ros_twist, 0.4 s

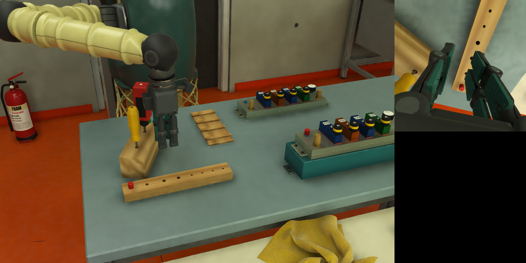R 834 -149 138, -1 0 -100, 100 0 -1, 28. Base. Camera 1681 -320 677, -82 25 -52, 30 95 -2

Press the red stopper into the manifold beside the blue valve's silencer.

twist: {linear: {x: 0.066, y: -0.208, z: -0.054}, angular: {x: 0.00, y: 0.00, z: 0.00}}
gripper: {position: 0.028}
cmd_vel: {linear: {x: 0.000, y: 0.000}, angular: {z: 0.000}}
